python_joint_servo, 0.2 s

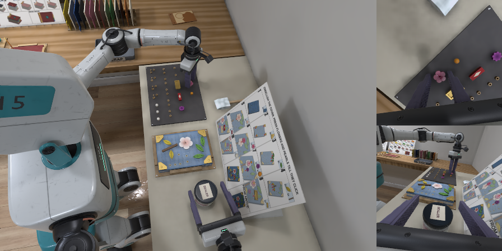R joints 81 76 -88 101 -20 60 -87, 438 -186 96, 7 95 -31, 100 -7 0, 105. L joints 99 41 -95 63 -84 94 -25, 577 338 24, 0 0 -100, -73 -69 0, 43. Torso joints 207. Base. Camera 284 -343 898, 20 45 -87, 94 -35 3
right.servo_j([1.408, 1.335, -1.532, 1.764, -0.356, 1.056, -1.522])
right.gripper.move(0.105)
left.servo_j([1.730, 0.724, -1.664, 1.107, -1.466, 1.639, -0.433])
left.gripper.move(0.043)
torso.move(0.207)
base.move(0.000, 0.000, 0.000)

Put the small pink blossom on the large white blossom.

left.servo_j([1.725, 0.724, -1.664, 1.108, -1.468, 1.633, -0.436])
left.gripper.move(0.025)
